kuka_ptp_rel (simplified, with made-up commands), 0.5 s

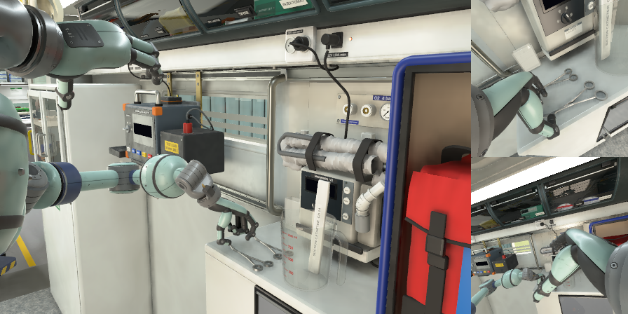R joints 82 21 -14 108 -88 83 -123, 412 -37 434, -25 81 -54, 76 51 42, 96, tips 15 -12 123, 21 106 124, 4 106 125, -13 107 122. L joints 50 74 -44 119 49 -84 83, 531 405 18, 14 -16 -98, -76 -65 -1, 28, tips 16 -17 107, 16 -76 108, 7 -43 75, -10 -40 66. Torso joints 451. Camera 651 -528 436, -13 97 -19, 99 14 0

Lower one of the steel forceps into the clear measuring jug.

L: PTP_REL {A1 -1.43, A2 0.29, A3 -0.49, A4 0.06, A5 -1.05, A6 1.49, A7 0.75}
